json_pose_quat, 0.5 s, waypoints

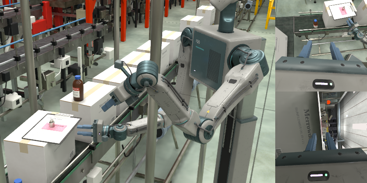R 715 -242 263, 87 -48 0, 0 0 100, 26. L 744 268 631, 38 -59 -71, -84 -54 0, 51. Camera 1172 1369 1178, -40 -83 -39, -90 42 3
{"right": {"position": [0.715, -0.242, 0.263], "rotation": [0.610, 0.608, 0.359, 0.360], "gripper": 0.026}, "left": {"position": [0.744, 0.268, 0.631], "rotation": [0.180, 0.812, -0.446, 0.332], "gripper": 0.051}}

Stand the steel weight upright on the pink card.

{"right": {"position": [0.728, -0.237, 0.262], "rotation": [0.608, 0.611, 0.360, 0.358], "gripper": 0.000}, "left": {"position": [0.744, 0.267, 0.631]}}
